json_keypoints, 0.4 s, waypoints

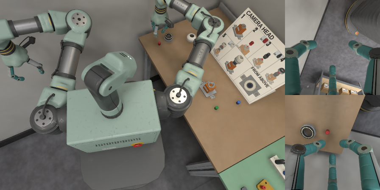R 565 -274 950, 0 0 -100, 0 100 0, 38, tips 0 -27 147, 23 14 147, -23 14 147. L 321 359 1079, 1 0 -100, -27 -96 -1, 81, tips 0 49 146, 42 -24 146, -42 -24 146. Base. Camera -168 -63 1781, 39 -7 -92, -15 -99 0
{"right": {"points": [565.6, -273.6, 1070.1, 565.4, -302.7, 950.1, 565.4, -244.5, 950.1], "thumb": [0.0, -27.0, 146.7], "index": [23.5, 13.6, 146.9], "middle": [-23.5, 13.7, 146.9]}, "left": {"points": [320.5, 358.6, 1198.8, 307.4, 310.4, 1078.5, 335.0, 407.8, 1079.0], "thumb": [0.0, 48.9, 146.2], "index": [42.1, -24.1, 146.4], "middle": [-42.1, -24.1, 146.4]}, "base": [0.0, 0.0, 0.000]}

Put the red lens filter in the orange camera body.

{"right": {"points": [574.5, -292.7, 1000.3, 567.9, -321.5, 880.4, 580.1, -264.4, 880.2], "thumb": [0.0, -27.1, 146.7], "index": [23.2, 13.2, 147.0], "middle": [-23.2, 13.2, 147.1]}, "left": {"points": [321.4, 358.8, 1198.4, 308.1, 310.4, 1078.2, 335.9, 408.3, 1078.7], "thumb": [0.0, 49.0, 146.2], "index": [42.3, -24.4, 146.2], "middle": [-42.3, -24.4, 146.3]}}
